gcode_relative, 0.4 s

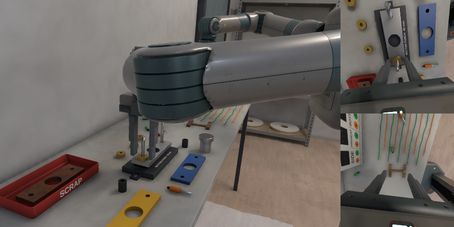R 483 -373 967, 0 0 -100, -99 16 0, 72. L 593 123 860, 0 0 -100, -99 16 0, 46. Base. Camera 381 786 1194, 20 -94 -29, -97 -22 6

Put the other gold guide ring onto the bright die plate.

T2 G91 G1 X9.4 Y-17.5 Z66.4
